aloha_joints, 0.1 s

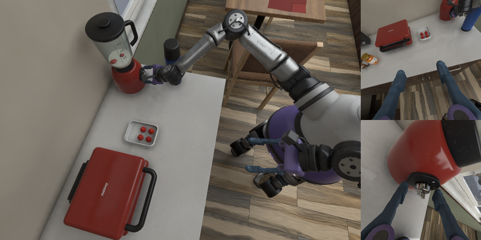R joints -41 114 22 85 -128 63 52, 532 -709 994, 34 -74 -58, -50 -66 55, 56. L joints 139 13 -100 102 -78 48 -130, 435 -109 1209, 52 -53 -67, -72 -69 -1, 70. Torso joints 183. Camera 658 -131 1725, -18 -34 -92, -85 52 -3
[2.427, 0.233, -1.747, 1.772, -1.361, 0.846, -2.271, 0.70, -0.713, 1.985, 0.377, 1.487, -2.242, 1.096, 0.908, 0.56, 0.183]

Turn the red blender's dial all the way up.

[2.427, 0.234, -1.747, 1.773, -1.361, 0.845, -2.271, 0.70, -0.687, 1.975, 0.371, 1.513, -2.246, 1.118, 0.907, 0.58, 0.183]
